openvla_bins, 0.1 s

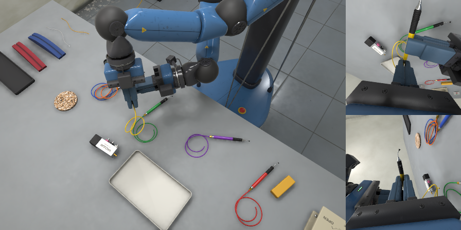R -118 -81 712, -97 23 3, 13 45 88, 9. L -115 -36 674, 9 74 66, 98 -18 7, 5. Camera 1518, -3 -48 -88

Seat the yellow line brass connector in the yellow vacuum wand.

128 128 128 128 128 128 1 128 128 128 128 128 128 43
